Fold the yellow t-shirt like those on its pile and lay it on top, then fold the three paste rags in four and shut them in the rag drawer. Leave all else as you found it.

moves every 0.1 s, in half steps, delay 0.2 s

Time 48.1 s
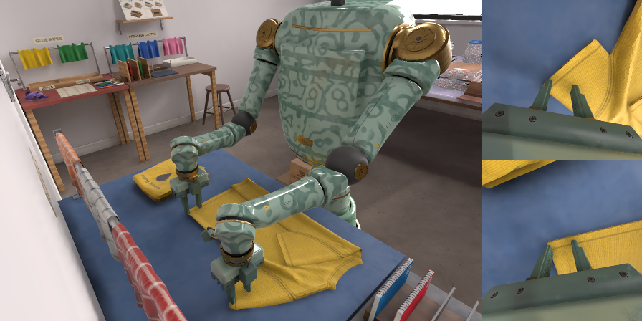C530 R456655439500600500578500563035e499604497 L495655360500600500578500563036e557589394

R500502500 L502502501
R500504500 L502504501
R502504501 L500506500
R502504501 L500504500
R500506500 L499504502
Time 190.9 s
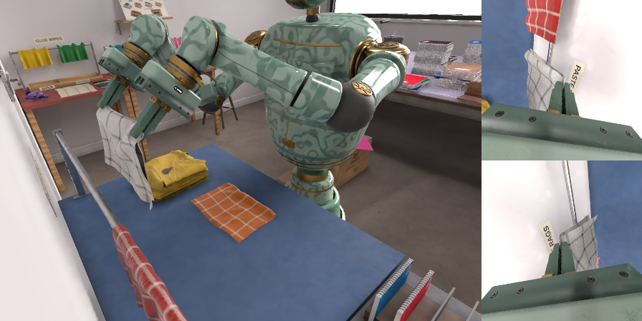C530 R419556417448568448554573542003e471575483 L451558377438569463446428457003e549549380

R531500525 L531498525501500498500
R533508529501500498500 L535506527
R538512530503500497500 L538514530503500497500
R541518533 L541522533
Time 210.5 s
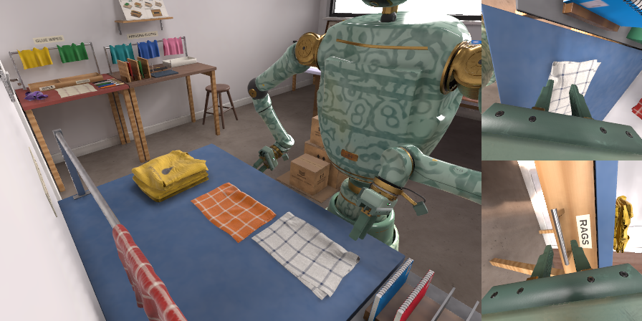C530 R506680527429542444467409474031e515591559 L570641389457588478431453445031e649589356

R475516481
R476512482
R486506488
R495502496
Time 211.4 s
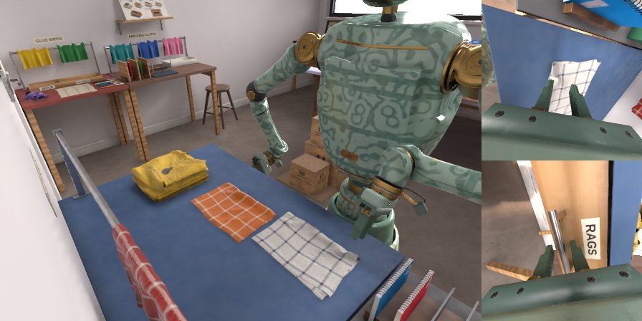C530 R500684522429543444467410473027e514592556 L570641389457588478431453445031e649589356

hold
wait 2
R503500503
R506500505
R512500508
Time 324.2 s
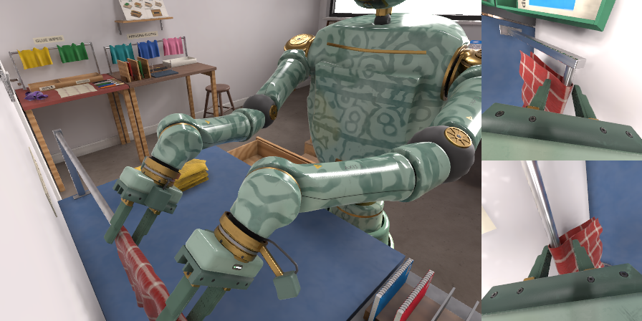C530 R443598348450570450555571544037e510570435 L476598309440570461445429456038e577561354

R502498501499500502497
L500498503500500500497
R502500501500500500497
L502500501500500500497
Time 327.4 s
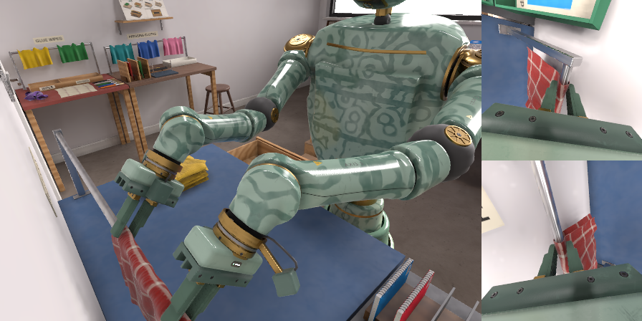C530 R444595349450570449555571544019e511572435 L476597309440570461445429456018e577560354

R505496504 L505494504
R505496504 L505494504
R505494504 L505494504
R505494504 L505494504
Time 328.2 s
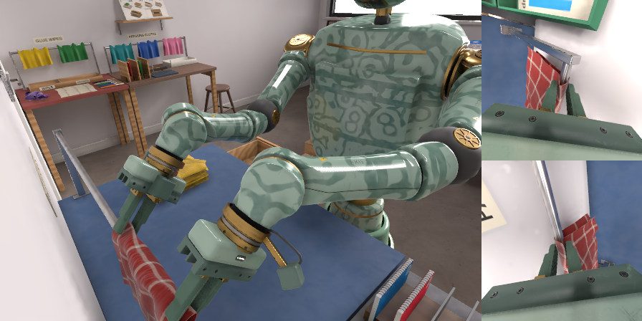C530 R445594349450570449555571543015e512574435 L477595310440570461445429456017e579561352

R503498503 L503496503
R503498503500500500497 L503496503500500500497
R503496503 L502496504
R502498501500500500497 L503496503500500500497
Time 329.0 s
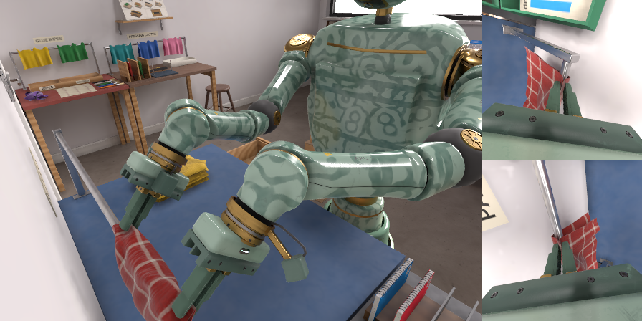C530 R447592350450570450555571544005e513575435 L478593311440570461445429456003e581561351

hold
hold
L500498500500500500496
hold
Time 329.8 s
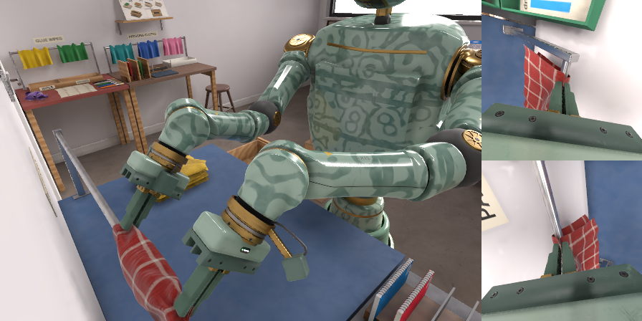C530 R447592350450570450555571544005e513575435 L478593311440570461445429456003e581561351

hold
hold
hold
hold
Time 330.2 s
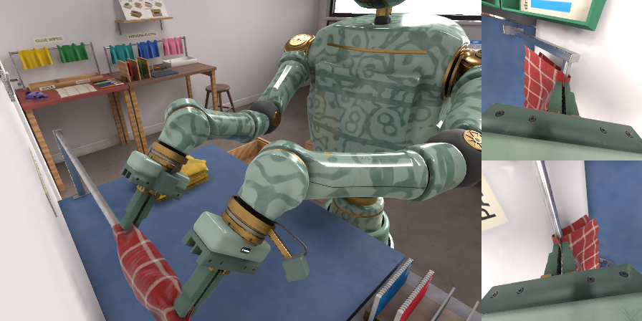C530 R447592350450570450555571544005e513575435 L478593311440570461445429456003e581561351

hold
hold
hold
R499498502 L502498501500500500490
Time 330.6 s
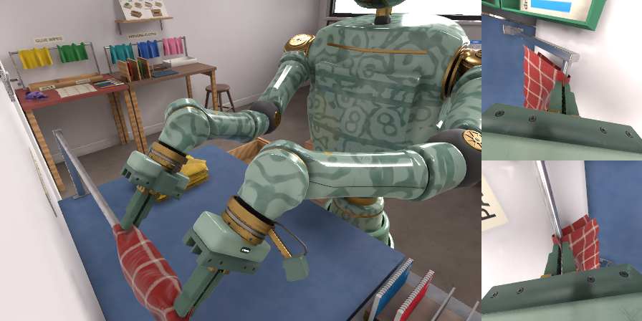C530 R447592350450570450555571544005e513575435 L478593311440570461445429456003e581561351

hold
R499496502 L502498501
R502494501 L503496503
hold
R500498500500500500495
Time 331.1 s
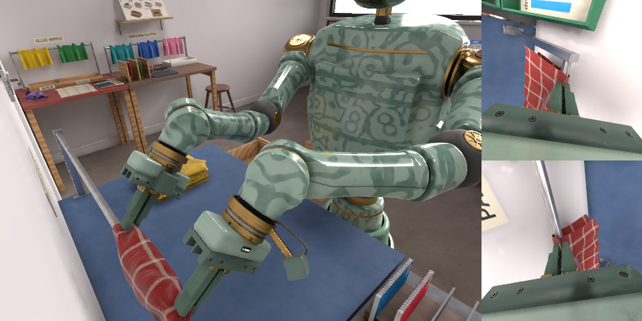C530 R447592351450570450555571544004e513575435 L479593311440570461445429456003e582561350

hold
hold
hold
hold
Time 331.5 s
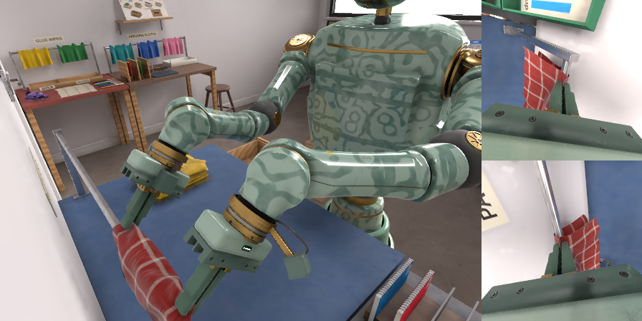C530 R447592350450570450556571544003e513575435 L479593311440570461445429456003e582561350

hold
hold
hold
hold
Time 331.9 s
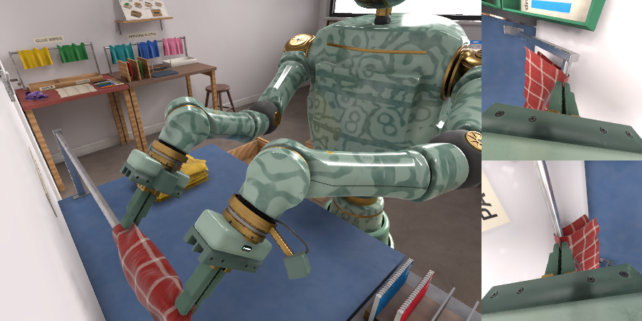C530 R447592351450570450555571544003e513575435 L479593311440570461445429456003e582561350

hold
hold
hold
R511480509e496510507 L509480508
R521462516 L519462514
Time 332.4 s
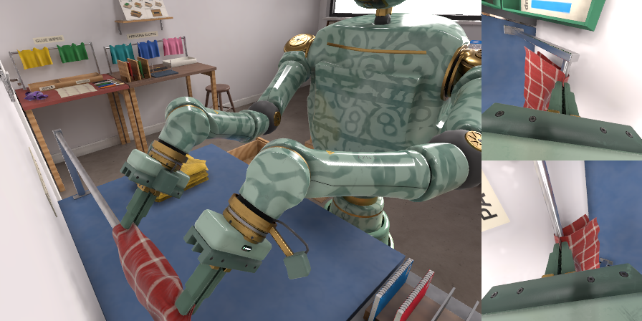C530 R447592351450570450555571544003e513575435 L479593311440570461445429456003e582561350

R527454518 L524454518
R525454519 L525454519
R521456518500498500500 L524456518
R521454518 L521456518
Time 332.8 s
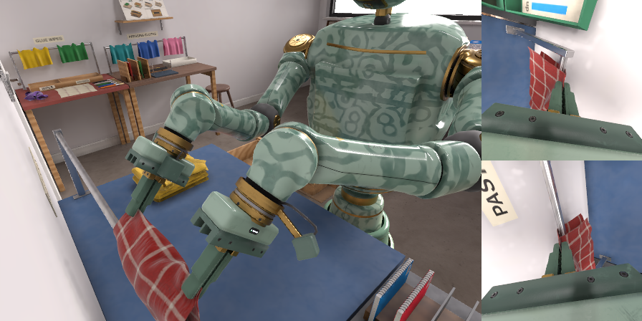C530 R451584354450570449555571544003e513577437 L483585314440570461445429456003e587560346

R521450518500500500500 L521452518
R521446518e490490502 L522444517
R522442517499500502500e487486502 L523442520
R524440518e489484501 L523442520499500502500
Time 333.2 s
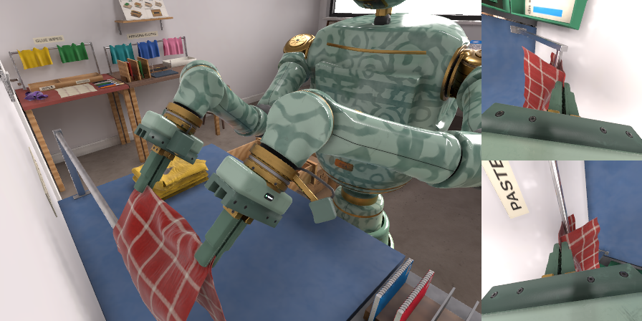C530 R456574357450570449555571544003e512577437 L487575318440570461445429456003e590556343

R523442520499500502500e489482498 L524444518
R521444518e487482499 L522446517
R518452519e486484501 L518452519497500500500
R517462520499500502500e487488502 L517462520
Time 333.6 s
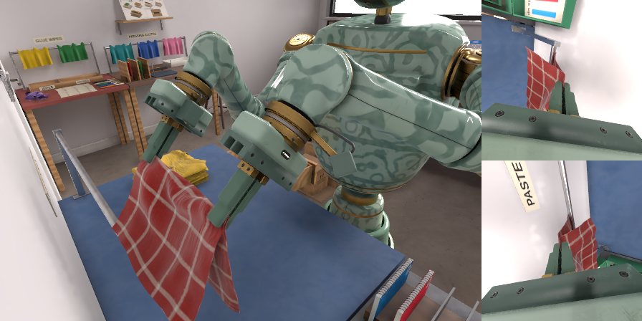C530 R461561361449568448554573543003e509573437 L492562322439569461446428457003e593551341

R516474522 L517476523
R516486522 L514488523
R513498525 L513498525
R510506528501502498500 L510506528
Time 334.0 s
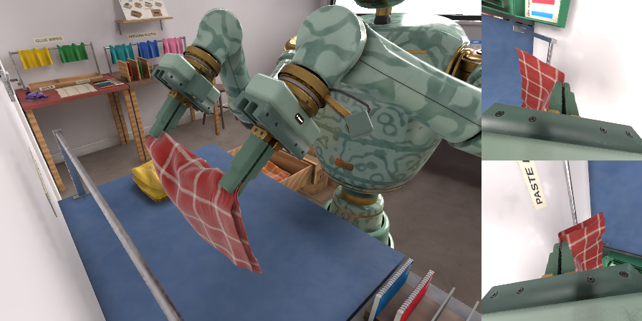C530 R465554366448568447553573543003e507573438 L496555327439568460446427458003e594548340

R508514533 L508514533501500498500
R507520538501500498500 L505520536
R506526539 L504526538501502498500
R503532540503500497500e483532535 L504534541503502497500
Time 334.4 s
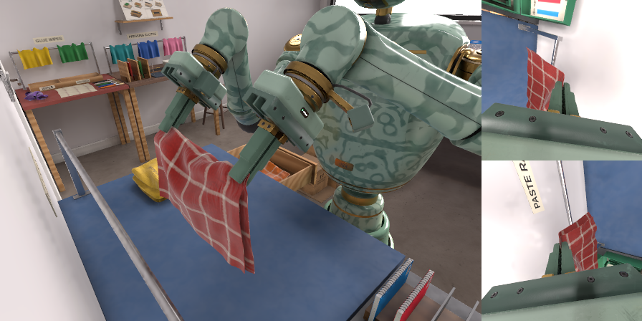C530 R467557373449568448553573543003e505578442 L498558334439569460446427457003e595550340

R500540543e484536539 L502540544
R500548545e493546542 L499546547501500498500
R499556550501500498500 L498558548
R497558546 L496558544501500498500
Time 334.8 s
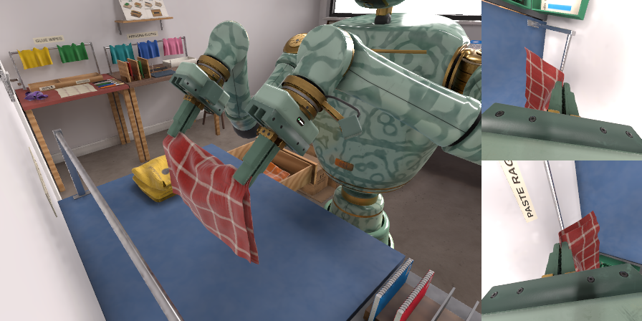C530 R467566383449569448554572543003e502587451 L498567344440570461445429457003e594554341

R498536527501500498500 L498536527
R501512508
hold
hold
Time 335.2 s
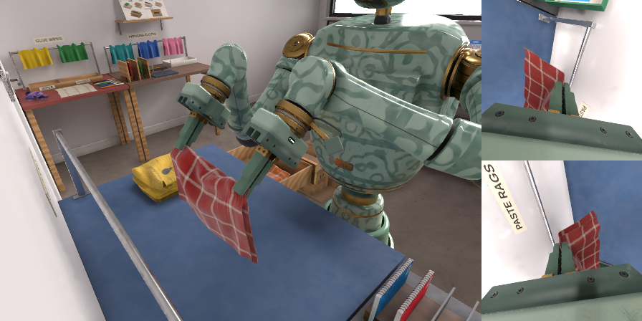C530 R467574389450570449555571544003e504595457 L498575350440571462444429456003e593558342

L502498501
hold
hold
hold
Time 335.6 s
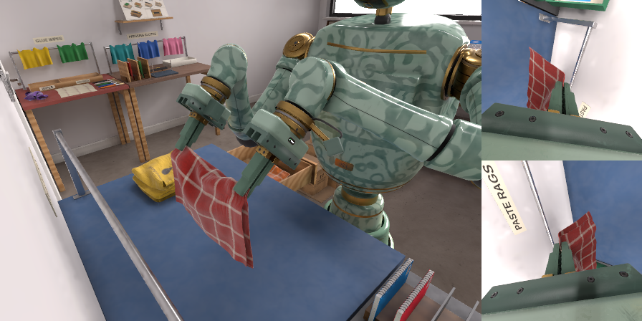C530 R467574389450570449555571544003e504595457 L498575350440571462444429456003e593558342

hold
hold
hold
hold
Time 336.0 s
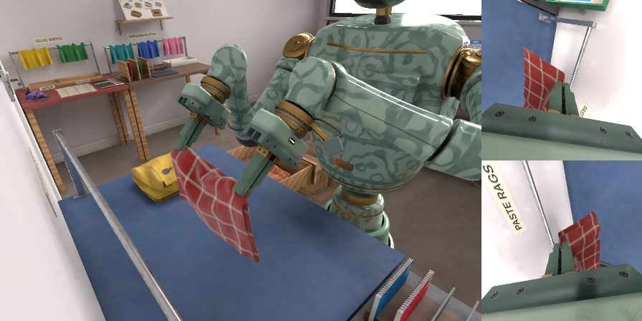C530 R467574389450570449555571544003e504595457 L498575350440571462444429456003e593558342

hold
hold
hold
hold
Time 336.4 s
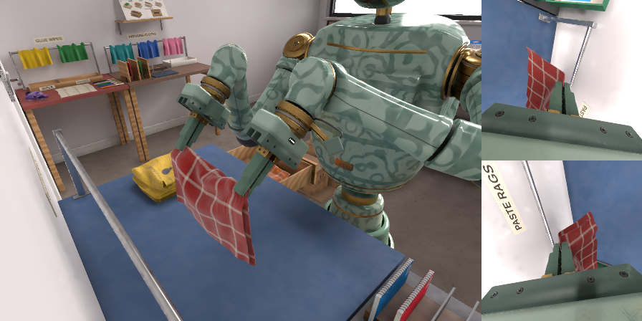C530 R467574389450570449555571544003e504595457 L498575350440571462444429456003e593558342

hold
hold
hold
hold
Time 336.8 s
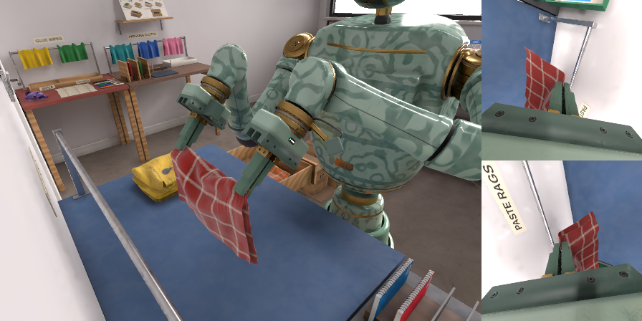C530 R467574389450570449555571544003e504595457 L498575350440571462444429456003e593558342

hold
hold
hold
hold
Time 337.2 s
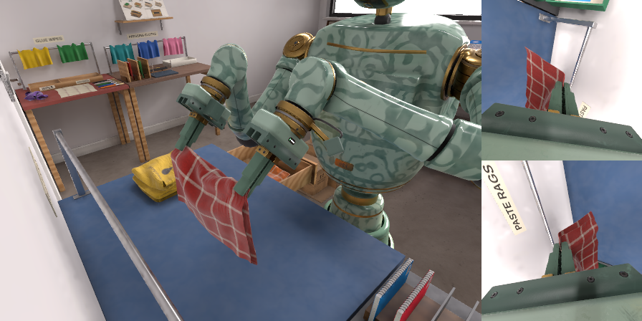C530 R467574389450570449555571544003e504595457 L498575350440571462444429456003e593558342

R498524511 L498526509
R496552520 L494552519
R494560522 L494558522
R496558520e529540528 L497556521
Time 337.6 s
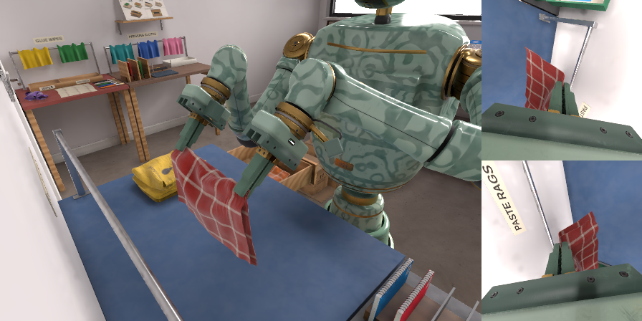C530 R466578391450570449555571544003e508599459 L497579351440571462444429456003e593562343

R497556519 L499556520
R497556519501502498500 L499556520e499524507
R497554519 L498554517
R500552518 L501552517
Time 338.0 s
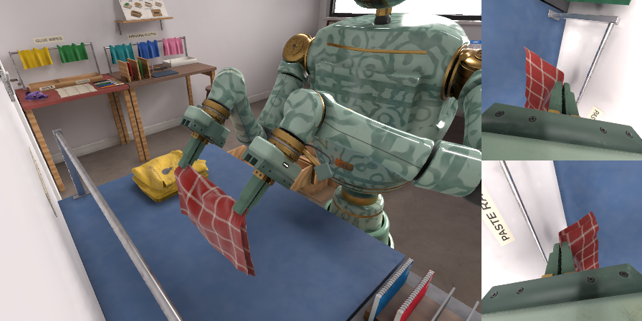C530 R465591395450570449555571544003e515608465 L496592355440571462444429456003e592568345

R507552519503500500500 L508552518501500498500
R515552519 L515552519503500497500
R523552520503500497500e535524530 L524552521503500497500
R531550522504500495500e535524533 L531550522503500497500
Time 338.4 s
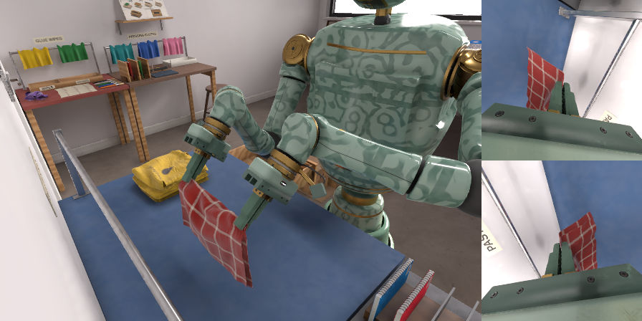C530 R466603399451571450556570545003e523615470 L497604359441571462444430456003e594574346

R536546523503500497500e538522533 L533548523504500495500
R537548524503500497500 L536548523502500494500
R536544526503500497500 L536542526501500496500
R535542527503500497500 L535540527
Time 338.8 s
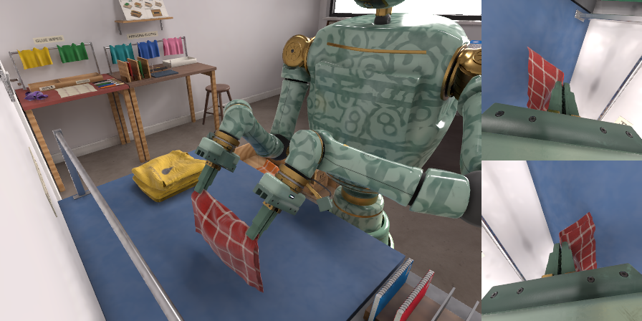C530 R473614404452573451558568546003e532620478 L504615364443574464442433454003e598580347

R536538529503500497500 L536540529503500497500
R538536530503500497500 L539538528
R539538531 L540536530503498497500
R539538531503500497500e543510542 L539536531
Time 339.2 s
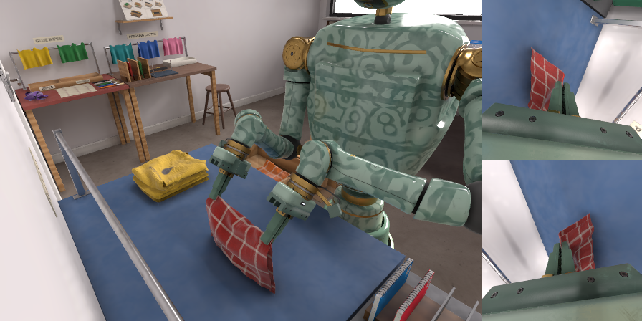C530 R481623410454575453559565547003e542623485 L512624370444575465441434453003e603586348

R539538531503500497500e540506543 L538538530501500496500
R538540530503500497500e541504541 L538540530
R537540527503500497500 L536540529503500497500
R537542527503500497500 L536542529504500495500
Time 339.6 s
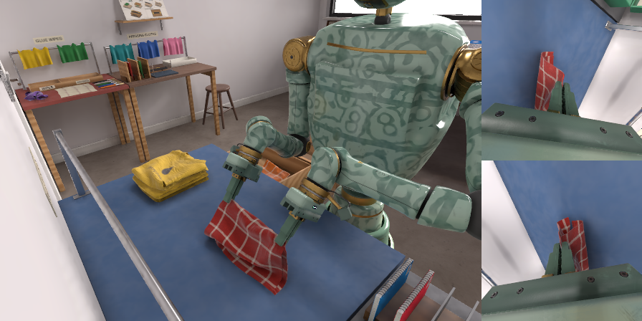C530 R489632417456577454561564548003e551624494 L521633377446577466440436452003e607591350

R536540529503500497500 L536542529e516516509
R538538530503500497500 L538540530503500497500
R539536531504500495500 L539536531504500495500
R539534531 L539534531
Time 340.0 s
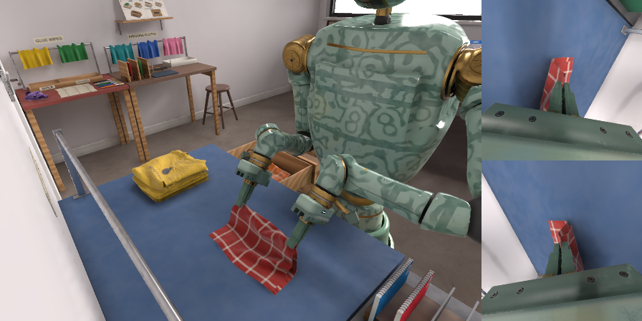C530 R497641423457579455562561549003e562623503 L529642384448579467438439451003e611596352

R541532533503500497500 L539532531503500497500
R543530532503500497500 L542530534
R543528532503500497500 L545528534503500497500
R541526533 L542524531501500496500
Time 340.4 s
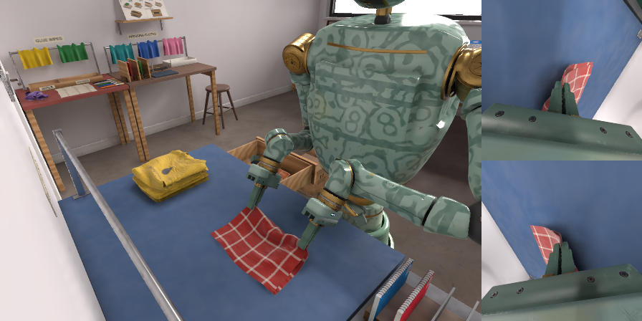C530 R507649431460581457564558550003e571620511 L539650392450581469437441449003e616601356

R524514521501500498500 L524514518
R508504507 L508504507
hold
hold
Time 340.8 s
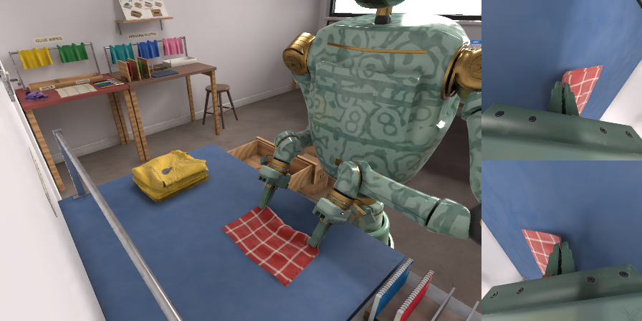C530 R513652436460582458564557551003e576617517 L545654396451582469436443449003e619604358

hold
R500498500500500500519 L500500500500500500519
hold
hold
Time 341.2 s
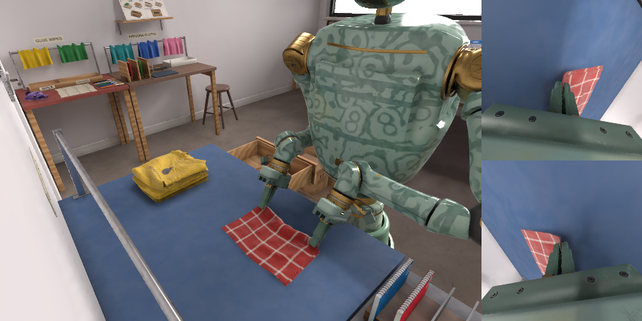C530 R513653435460582458564557551003e576617516 L545654396451582470436443449005e619604358

R502500501
hold
hold
hold
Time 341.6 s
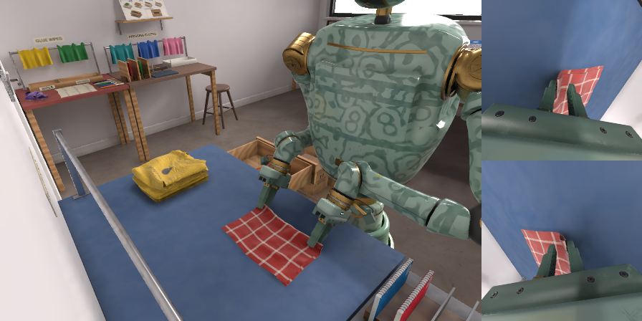C530 R513652435460582458565557551022e577617516 L544654396451582470436443449022e619604358

R515494510503498497503 L514494512503500497503e501500498
R528488522504498493505 L527488524507500495505e506502500
R521482518507500492500 L521482518507500492500
R506478505508500491504e484510488 L509476508508502491504
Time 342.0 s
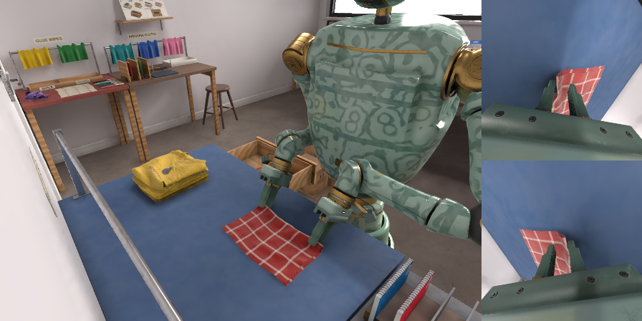C530 R516651438463583459566555552027e578616518 L547652398453583472435445448027e619604358

R491472492508500491500e465520473 L496470499508500491500
R485468487507500492500 L491468495507500492500
R489476491502500494500 L494478495
hold
